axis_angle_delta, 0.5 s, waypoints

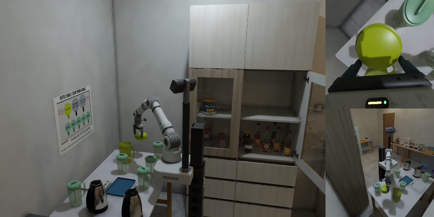R 515 -445 261, 0 0 -100, -84 55 0, 108. Base. Camera -396 1967 1255, 25 -93 -27, -97 -26 -1

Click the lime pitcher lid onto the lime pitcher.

position: 18.0 4.4 0.2; rotation: -0.01 -0.01 -1.00 14.6; gripper: 10.3
base: 0.0 0.0 0.0
